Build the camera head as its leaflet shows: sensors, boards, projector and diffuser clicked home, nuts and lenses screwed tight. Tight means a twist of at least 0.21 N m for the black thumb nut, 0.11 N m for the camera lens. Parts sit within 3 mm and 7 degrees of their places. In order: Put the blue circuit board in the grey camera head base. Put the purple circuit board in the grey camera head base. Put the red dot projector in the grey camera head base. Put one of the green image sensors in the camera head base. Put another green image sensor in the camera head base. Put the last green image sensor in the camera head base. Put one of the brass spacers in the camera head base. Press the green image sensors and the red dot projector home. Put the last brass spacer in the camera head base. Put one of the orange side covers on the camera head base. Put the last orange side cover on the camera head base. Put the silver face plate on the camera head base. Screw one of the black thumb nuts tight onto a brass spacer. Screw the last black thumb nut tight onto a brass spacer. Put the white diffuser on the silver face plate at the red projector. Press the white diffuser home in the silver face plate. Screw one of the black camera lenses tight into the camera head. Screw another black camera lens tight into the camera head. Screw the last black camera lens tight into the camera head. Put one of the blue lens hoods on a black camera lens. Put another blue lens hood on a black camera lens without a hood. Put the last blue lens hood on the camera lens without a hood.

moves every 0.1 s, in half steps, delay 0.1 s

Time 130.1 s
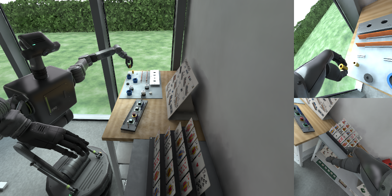C533 R423603331501600500599499515055t581570594i526637604m504643612r485631610l466612597e349608301 L452643618500600500424500435009t515465624i524441625m506442625r490458556l478458551e364608568

Rt484518490i500503496r499506495l496505495
Rt492503501i497493507m500494506r500499501l498502497
Rt494488509i491463523m500453523r501476515l500492507
Rt488473512i492431525m501408506r504426513l505458516
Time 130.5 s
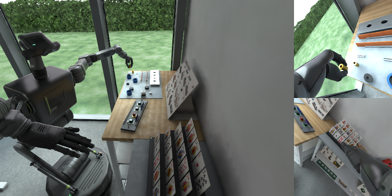C533 R423603331501600500599499515026t560600578i524634607m504647609r483640603l461620589e349608301 L452643618500600500424500435009t515465624i524441625m506442625r490457556l478458551e364608568

Rt478461507i496423513m502407465r506406476l514426498
Rt469459495i499450501m502445453r506432449l516432465
Rt477471493i500475496r502475455l504464460
Rt487483496i500492498m501497491r501497481l505493476
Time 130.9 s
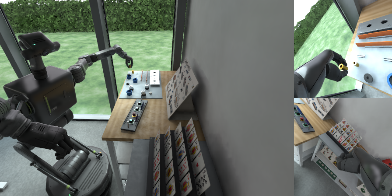C533 R423603331501600500599499515000t531556585i517554626m506544583r490541577l473539576e349608301 L452643618500600500424500435009t515465624i524441625m506442625r490457556l478458551e364608568

Rt493494498i500495498m500499494r500500494l503500493
R502500504t498498498i500498499m500500495l501500495
R515506533500496500500t498499498i500499500r500500499l501501496
R528514566500494500500t499499499 Lt501483494i497511496
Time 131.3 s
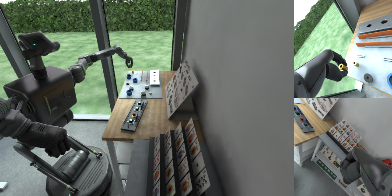C533 R423603332501600500599499515000t522545581i517549624m506543575r490540566l478538561e350608301 L452643618500600500424500435009t515465624i524441625m506442625r490457556l478458551e364608568

R540518592500492500500i500499500
R544518601500490500500 Lt501482494m500508497
R545520605500490500500 Lt502482493i498512496
R544520605500490500500 Lt502481493
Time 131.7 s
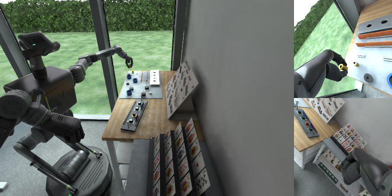C533 R431607351500600500598500522000t521544580i517548625m506543574r490540566l478539559e366610306 L452643618500600500424500435009t515465624i523441625m506442625r490457556l478458551e364608568

R543518604502490499500
R542520606502490499500 L499496498
R544520605500492500500
R544520605500492500500
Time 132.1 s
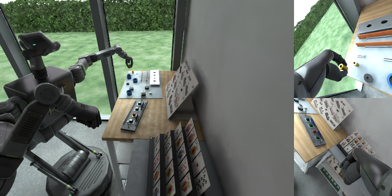C533 R440611372500600500596500528000t521544580i517548625m506543574r490540566l478539559e383610314 L452643618500600500424500435009t515465624i524441626m506442625r490457556l478458551e364608568

R544518605502490499500
R543518604502490499500
R543518604502490499500
R541520604500490500500
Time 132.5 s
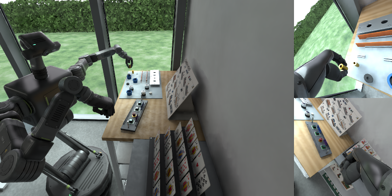C533 R450615394500600500594500534000t521544580i517548625m506543574r490540566l478539559e398609327 L452643618500600500424500435009t515465624i524441626m506442625r490457556l478458551e364608568

R541518604500490500500e561502582
R541518604501490497500e555498583
R544518605501490497500e546478576
R543518604501492497500e539472577
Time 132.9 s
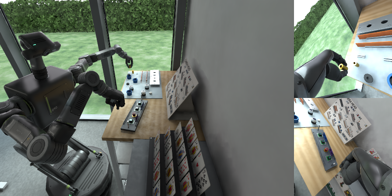C533 R458619415500600500591501541000t521544580i517548625m506543574r490540566l478539559e409607343 L452643618500600500424500435009t515465624i524441626m506442625r490457556l478458551e364608568

R543518604502492499500 Li497513495
R541520604502490499500
R541518604502490499500e528468586
R541518604502490499500e521444585
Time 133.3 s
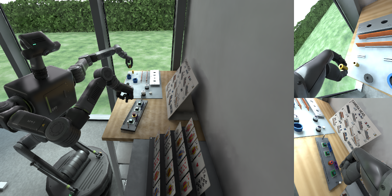C533 R467623437499600500588501547000t521544580i517548625m506543574r490540566l478539559e416603360 L452643618500600500424500435009t515465624i523441626m506442625r490457556l478458551e364608568

R543516604501492497500e515434590
R542518602501492497500e508440600
R540526598502492499500e502454605
R538538588502492499500e497472605
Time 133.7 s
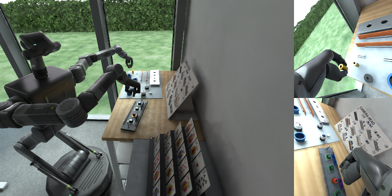C533 R476628458499600499585501552000t521544580i517548625m506543574r490540566l478539559e418591379 L452643618500600500424500435009t515465624i523441626m506442625r490457556l478458551e363608568

R530556566502494499500e498506582
R518568540e500530553
R510574517
R503564503501500497500
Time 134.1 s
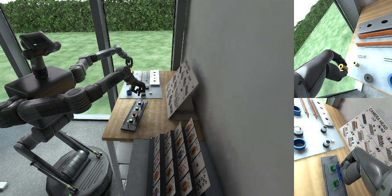C533 R482640471499600499583502555000t521544580i517548625m506543574r490540566l478539559e418595391 L452644618500600500424500435009t515465624i523441626m506442625r490457556l478458551e363608568

R499540498e502532504
hold
hold
hold
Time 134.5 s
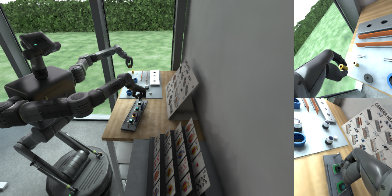C533 R482647471500600500583500555000t521544580i517548625m506543574r490540566l478539559e419599390 L452643618500600500424500435009t515465624i523441626m506442625r490457556l478458551e363608568

hold
R498498496
R499498494
hold
R500498496
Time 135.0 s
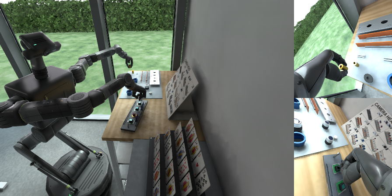C533 R482647470500600500583500555000t521544580i517548625m506543574r490540566l478539559e419599390 L452643618500600500424500435009t515465624i523441626m506442625r490457556l478458551e363608568

hold
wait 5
R497506497
R494512496502498499500
R494514496
